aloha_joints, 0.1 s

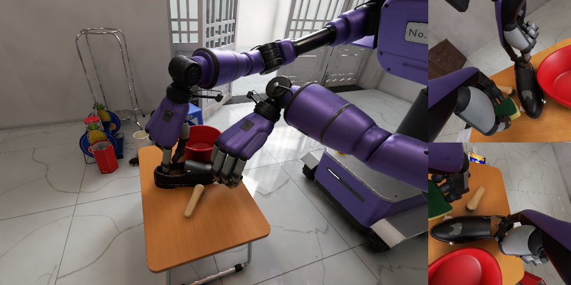R joints 95 11 -53 47 46 -79 -17, 1076 -240 363, -16 -39 -91, 72 58 -38, 0, tips 57 137 165, 51 192 212, 9 70 112, -17 66 103, -39 66 95. L joints 90 3 -78 83 19 -96 89, 920 -61 366, 9 1 -100, -94 -32 -9, 44, tips 26 -45 218, 37 -116 220, 7 -115 219, -22 -110 213, -48 -113 191. Torso joints 20. Camera 1161 460 902, -27 -77 -58, -95 31 3
[1.575, 0.060, -1.361, 1.442, 0.336, -1.672, 1.558, 0.26, 0.026, -0.045, 0.218, 0.037, -0.116, 0.220, 0.007, -0.115, 0.219, -0.022, -0.110, 0.213, -0.048, -0.113, 0.191, 1.651, 0.184, -0.929, 0.824, 0.796, -1.376, -0.299, 0.00, 0.057, 0.137, 0.165, 0.051, 0.192, 0.212, 0.009, 0.070, 0.112, -0.017, 0.066, 0.103, -0.039, 0.066, 0.095, 0.020]

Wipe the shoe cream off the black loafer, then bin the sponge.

[1.614, 0.053, -1.343, 1.448, 0.377, -1.711, 1.535, 0.17, 0.026, -0.051, 0.218, 0.037, -0.113, 0.219, 0.007, -0.113, 0.219, -0.022, -0.109, 0.212, -0.048, -0.113, 0.191, 1.664, 0.162, -0.943, 0.780, 0.788, -1.385, -0.311, 0.00, 0.057, 0.137, 0.165, 0.051, 0.192, 0.213, 0.009, 0.070, 0.111, -0.018, 0.066, 0.103, -0.038, 0.066, 0.096, 0.019]
